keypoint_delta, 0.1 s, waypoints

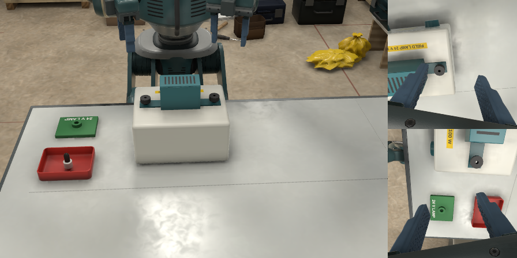R -163 511 1064, 0 100 -1, 35 -1 -94, 62. L 88 512 1079, -1 100 -1, 96 1 -27, 62. Base. Camera 790, 0 59 81, 100 0 0

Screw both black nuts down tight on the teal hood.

R485482517493500517506501485 L512482518519500499485500506 B500500500
